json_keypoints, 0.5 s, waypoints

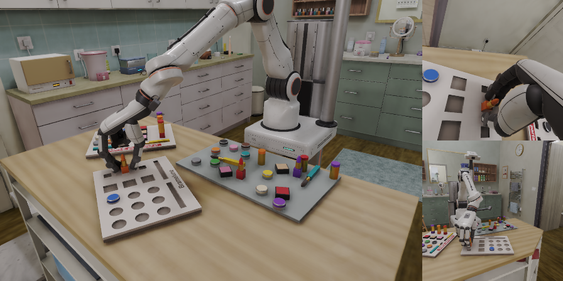R 747 -141 38, 2 -1 -100, 68 -74 2, 26, tips 21 42 176, 34 91 178, 9 87 177, -14 59 85, -30 56 78. Base. Camera 1120 524 421, -69 -60 -40, -65 76 -3
{"arm": {"points": [745.2, -139.8, 158.3, 731.9, -124.5, 37.8, 762.9, -158.2, 38.8], "thumb": [21.4, 42.0, 175.9], "index": [33.6, 91.0, 178.0], "middle": [8.9, 87.3, 176.9], "ring": [-13.9, 58.7, 85.3], "little": [-30.3, 55.8, 78.3]}, "base": [0.0, 0.0, 0.000]}

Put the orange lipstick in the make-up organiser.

{"arm": {"points": [748.3, -141.4, 180.8, 732.3, -124.5, 60.7, 764.1, -159.0, 60.8], "thumb": [21.6, 42.3, 176.9], "index": [33.5, 89.5, 177.9], "middle": [8.9, 88.8, 177.0], "ring": [-13.8, 58.5, 91.4], "little": [-30.1, 54.9, 83.7]}}
